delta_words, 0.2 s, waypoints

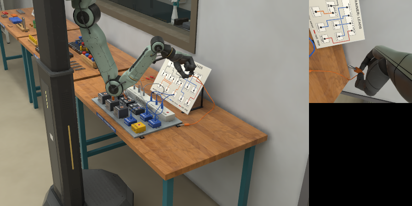R 200 781 1910, 50 78 -37, 62 -3 79, 1, tips 21 41 128, 25 68 131, 8 54 76, -13 52 68. Base. Camera 1078, 0 44 90, 100 -1 0

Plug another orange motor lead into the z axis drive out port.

R right 4 up 26 away 8 tipaway 5 cw 7 tipright 2 close 1t502511496i501490495m500500500r500500500 B500500500
